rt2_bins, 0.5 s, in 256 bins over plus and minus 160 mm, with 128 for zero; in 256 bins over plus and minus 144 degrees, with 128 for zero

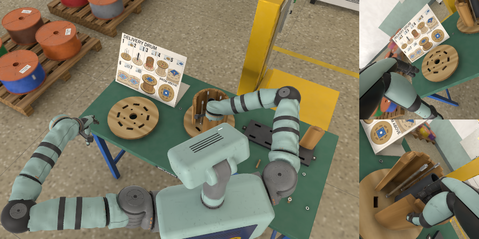R 505 -139 168, -2 0 -100, 96 -27 -2, 17, tips 12 23 105, 18 53 105, 3 53 105. L 398 380 346, 0 0 -100, -94 34 0, 81, tips 13 10 103, 18 -89 104, 3 -90 105. Base. Camera -258 133 1289, 57 -9 -82, -18 -98 -1

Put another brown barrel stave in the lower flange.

0 128 128 128 128 128 128 167 128 124 128 128 133 128 128 132 128 128 128 128 128 128 128 0 128 128 128 128 128 128 128 128 128 128 128 128
